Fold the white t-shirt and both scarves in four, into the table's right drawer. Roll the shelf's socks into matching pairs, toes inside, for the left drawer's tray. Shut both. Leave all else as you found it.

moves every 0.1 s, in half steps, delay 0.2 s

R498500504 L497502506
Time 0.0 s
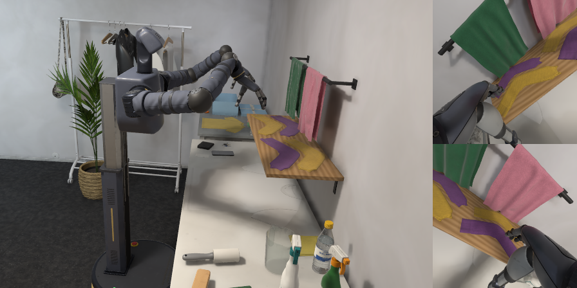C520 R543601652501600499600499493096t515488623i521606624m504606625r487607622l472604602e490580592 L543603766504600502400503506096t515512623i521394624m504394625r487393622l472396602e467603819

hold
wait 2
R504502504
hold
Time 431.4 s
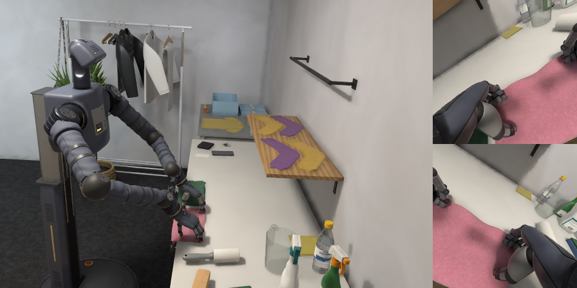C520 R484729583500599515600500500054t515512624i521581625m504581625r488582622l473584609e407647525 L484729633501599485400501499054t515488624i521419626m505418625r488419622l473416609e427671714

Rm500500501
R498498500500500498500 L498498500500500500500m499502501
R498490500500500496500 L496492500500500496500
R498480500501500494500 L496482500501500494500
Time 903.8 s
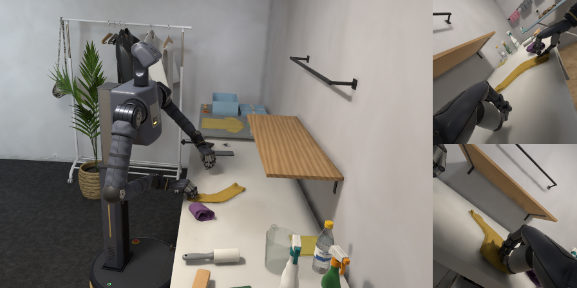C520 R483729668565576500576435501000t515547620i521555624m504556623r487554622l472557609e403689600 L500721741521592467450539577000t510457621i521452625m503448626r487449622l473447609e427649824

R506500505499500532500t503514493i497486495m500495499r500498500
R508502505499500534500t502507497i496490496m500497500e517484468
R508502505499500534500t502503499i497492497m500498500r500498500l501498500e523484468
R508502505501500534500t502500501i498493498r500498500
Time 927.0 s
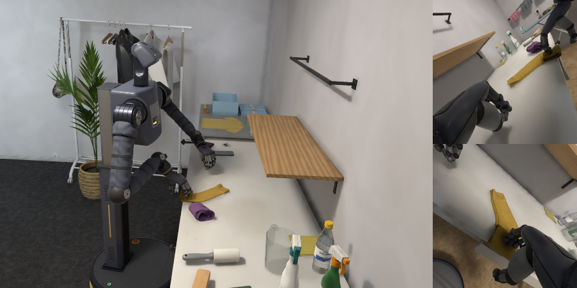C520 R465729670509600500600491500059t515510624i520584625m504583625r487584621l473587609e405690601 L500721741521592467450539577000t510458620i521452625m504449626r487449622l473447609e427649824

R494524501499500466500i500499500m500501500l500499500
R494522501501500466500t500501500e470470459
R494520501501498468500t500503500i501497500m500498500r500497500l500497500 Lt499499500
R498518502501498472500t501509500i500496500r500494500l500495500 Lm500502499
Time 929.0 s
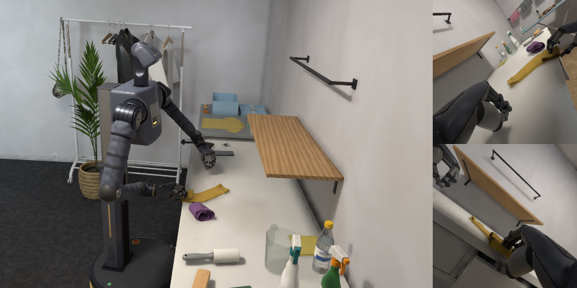C520 R470733670577564500564423500027t515527625i521569626m504570625r487567622l472568609e398689603 L500721741521592467450539577000t510458621i521452625m504449626r487449622l473447609e427649824

R502496504498500518500t500504500i500494499m500494500r500496500l500497500
R502496504498498518500t500504499i500495499m500499500r500496500l500496500
R502496504500498516500t501511497i500491498m500497499r500495500l500494500
R502494502501498512500t502522492i499485495m500494497r500495500
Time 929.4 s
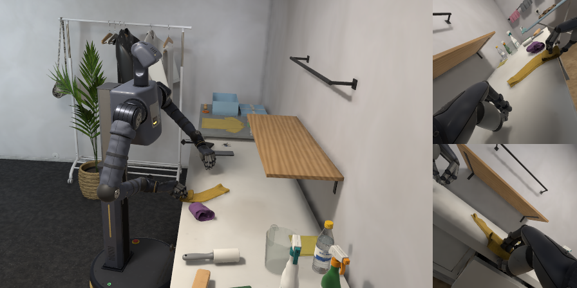C520 R470731670569573499573431500018t515532625i521565626m504565626r487562622l472565609e397688601 L500721741521592467450539577000t510458621i521452625m504449626r487449622l473447609e427649824

R500492502499498508500t503530486i499481493m501491496
R500494502499500506500t504531483i499479491m501490496
R502496502500500504500t504526486i499481492m501492497l500499500
R502496502t504526486i499480492
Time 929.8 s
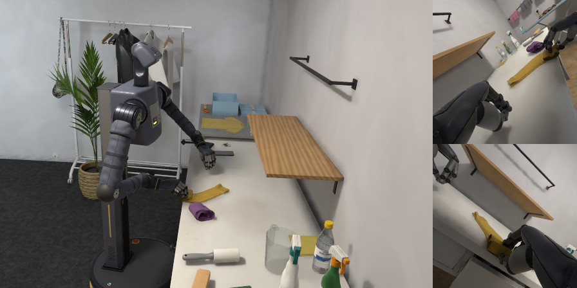C520 R470730670563577500577437500004t516542621i521560625m504562624r487558622l472560609e396688600 L500721741521592467450539577000t510458621i521452625m504449626r487449622l473447609e427649824

R502498502t504527485i499479491m500491497r501498500l500499500
Rt504529484i499478491l500498500
Rm500490497
R502502504i496478491m500490496r500498499
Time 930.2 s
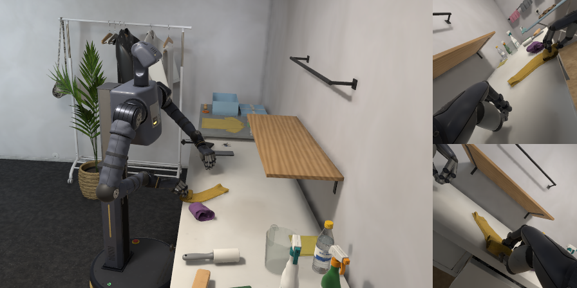C520 R471729669563578500578437500004t517543621i524560625m504562624r488557622l472559609e396687599 L500721741521592467450539577000t510458621i521452625m504449626r487449622l473447609e427649824

Rt504530483i498477490m500490496
Rt504531482i498476490m500489496r500498499l500499500
Rr500498500
hold
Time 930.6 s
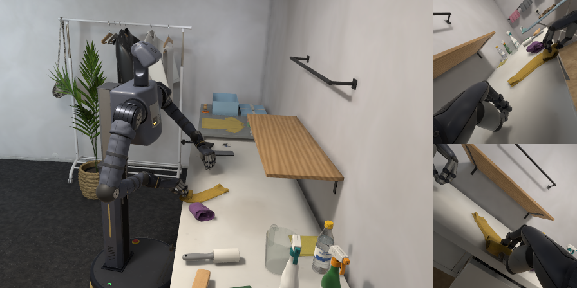C520 R471729670563578500578437501003t517543622i525560625m504562625r488556622l472557609e396688599 L500721741521592467450539577000t510458621i521452625m504449626r487449622l473447609e427649824

Rt505532482i499475490l500499500
Ri501475489m501489495
Rr500498500
Rt504533481i497475489l501499500
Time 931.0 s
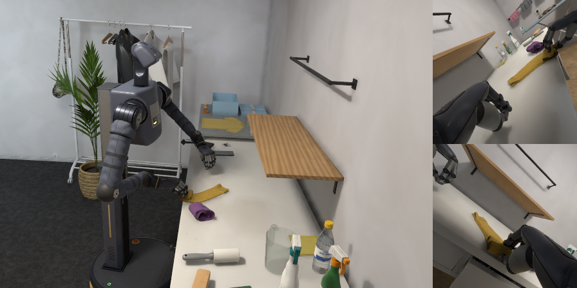C520 R471729670563578500578437501003t516542622i522560626m503561625r487555622l472556609e396688599 L500721741521592467450539577000t510458621i521452625m504449626r487449622l473447609e427649824

hold
hold
Rm502488495
hold
R502500502499500506500m501488495e505480464
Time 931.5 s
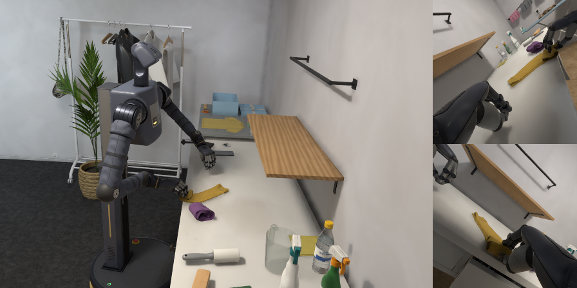C520 R471729670563578500578437501003t516543622i522560626m503561625r487555622l473555609e396688599 L500721741521592467450539577000t510458621i521452625m504449626r487449622l473447609e427649824

R504492500500498518500r500498499
R506486501499498528500
R508484503499498532500
R510484505499498532500l500499500
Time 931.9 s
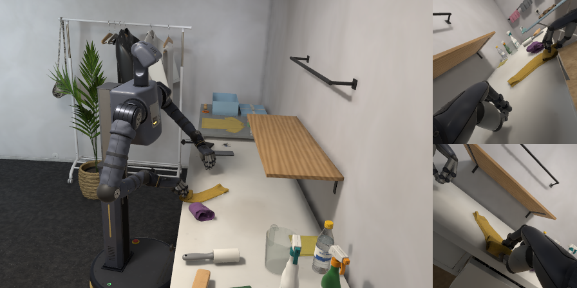C520 R471727669556583501583444501003t516542622i522560626m504561625r487554622l473555609e398687598 L500721741521592467450539577000t510458621i521452625m504449626r487449622l473447609e427649824

R510484503499498532500t504534480i497475489
R512486503499496532500
R512488503497496532500m501488495
R512488503497494530500
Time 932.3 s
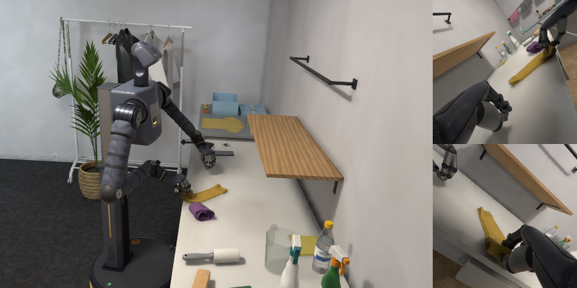C520 R472724669535594501594465503003t516542622i522559626m503560625r487554622l473554609e403688598 L500721741521592467450539577000t510458621i521452625m504449626r487449622l473447609e427649824

R516488504497492530500i497475489
R518490506495492532500e547482466
R522490506495492532500t504535480e551482471
R524492506497492530500e545482474
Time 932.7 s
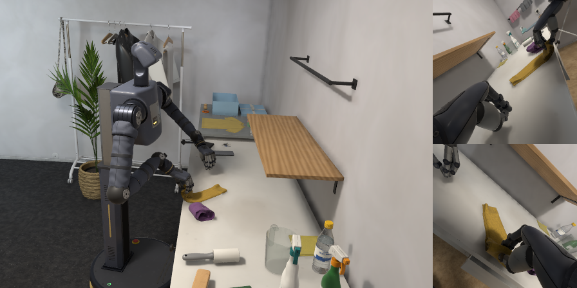C520 R474721669513599500599487508003t516542623i522559626m504560625r487553622l473554609e413689600 L500721741521592467450539577000t510458621i521452625m504449626r487449622l473447609e427649824

R524494506497490530500i499474488r500499500
R522496506495490532500t505536479m501488495r500498500l500499500
R524500506495490532500
R523502508495490530500
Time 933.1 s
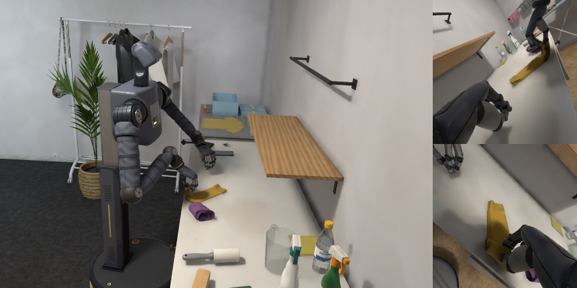C520 R478719670490599498598510515003t516541623i520559626m504559625r487553622l473554609e427689603 L500721741521592467450539577000t510458621i521452625m504449626r487449622l473447609e427649824

R525504508493490529500
R525508508491490529500
R525510508491488527500
R523510508493488527500
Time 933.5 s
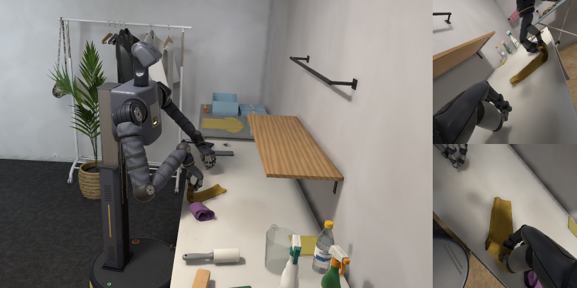C520 R482718671469595492592532522003t516541623i519559626m504558625r487552622l473553609e439688608 L500721741521592468450539577000t510458621i521452625m504449626r487449622l473447609e427649824

R523510508493490527500
R523510508491490527500
R521512508492490525500
R519514510492490523500
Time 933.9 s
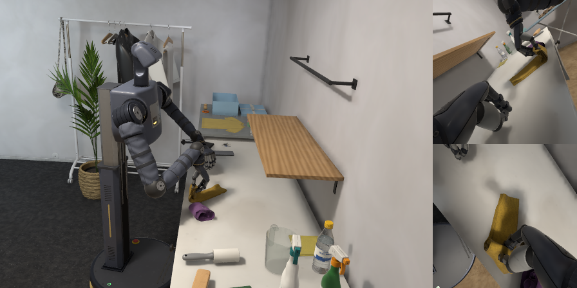C520 R486720672451586483582551527003t516541623i519559626m504558625r487552622l473553609e449686615 L500721741521592468450539577000t510458621i521452625m504449626r487449622l473447609e427649824

R517518510492492521500e521486492
R517522510492492519500e524480484
R517522508492492517500e526476480
R515520508492494517500e526474480
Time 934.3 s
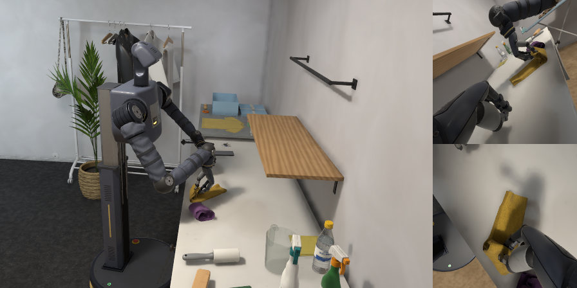C520 R489722673439575474569566528002t516541623i519559626m504558625r487552622l473553609e457682620 L500721741521592467450539577000t510458621i521452625m504449626r487449622l473447609e427649824

R511518507492494517500e526474480
R507512507495494514500e518478478
R504506504497496508500e503490470
hold
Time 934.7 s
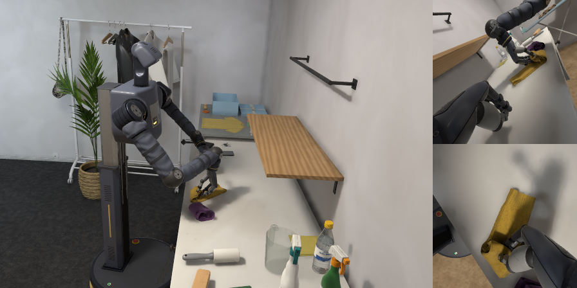C520 R492725673431565467559576528002t516541623i519559626m504558625r487552622l473553609e465676623 L500721741521592467450539577000t510458621i521452625m504449626r487449622l473447609e427649824

R500504502
hold
hold
hold
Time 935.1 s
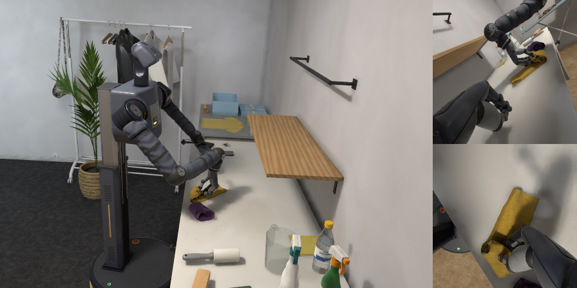C520 R492725673431563466557577528002t516541623i519559626m504558625r487552622l473553609e466676623 L500721741521592467450539577000t510458621i521452625m504449626r487449622l473447609e427649824

hold
R504502502505500490500t504535480i500475489e487496448
R506502505508500481500t502523490i501483494m500494498r500503500l500503500e487490430
R506500505510500479500t499504499i501494498m500499500r500506500l500506500
R504500504512500479500t498493501i499501499m500502500r500509500l500506500
R504502504512500479500t497491501i499503499m500503500r500508500l500507500
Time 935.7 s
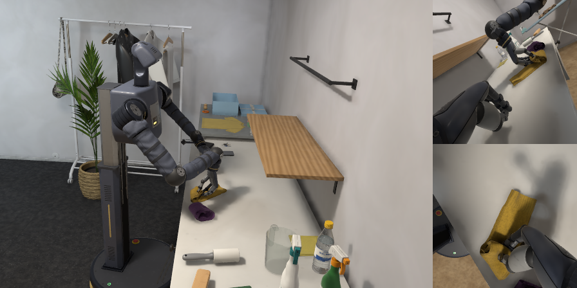C520 R493725674437571468564571531003t517540624i522558626m504558625r487553622l473555609e466675618 L500721741521592467450539577000t510458621i521452625m504449626r487449622l473447609e427650824

R506502505510500479500i500502499m500502500r500504500
R506502505510500479500t498492500i500505499m500504500r500504500l500506500
R506504505510500479500t500496500i500504500r500503500l500505500
R506504505512500479500t500497500i500504500m500504500r500504500l500505500
